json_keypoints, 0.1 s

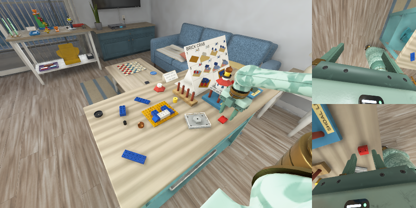R 340 -569 831, 1 0 -100, -100 4 -1, 44. L 533 382 1063, 0 0 -100, 0 -100 0, 110. Base. Camera 179 -47 1279, 62 -41 -67, -56 -83 0
{"right": {"points": [339.8, -568.9, 950.8, 372.6, -570.1, 831.0, 308.3, -567.7, 830.6]}, "left": {"points": [533.6, 382.2, 1182.9, 533.5, 317.0, 1063.0, 533.5, 447.0, 1062.8]}, "base": [0.0, 0.0, 0.000]}

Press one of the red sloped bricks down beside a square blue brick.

{"right": {"points": [340.7, -568.1, 950.3, 373.5, -569.3, 830.5, 309.2, -566.9, 830.2]}, "left": {"points": [533.3, 382.4, 1182.8, 533.3, 317.2, 1063.0, 533.4, 447.2, 1062.7]}}
